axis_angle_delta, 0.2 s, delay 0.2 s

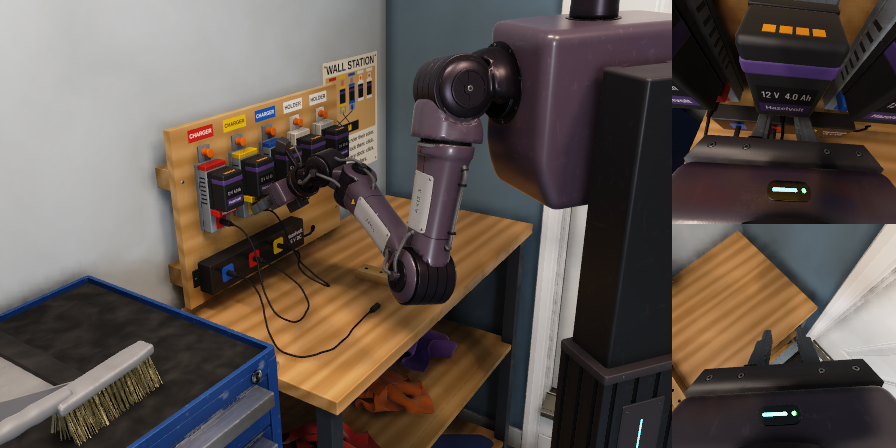R 489 -198 219, 64 -1 -76, 0 -100 1, 34. L 496 467 210, 66 51 -55, 61 -79 -1, 30. Base. Camera -869 721 719, 89 -27 -37, -30 -95 -3

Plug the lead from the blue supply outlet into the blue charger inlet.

right position: 0.0 0.0 0.1; rotation: 0.69 0.08 0.72 0.1
left position: -0.6 -0.4 0.0; rotation: -0.43 0.79 -0.44 0.2; gripper: 3.1
base: 0.0 0.0 0.0
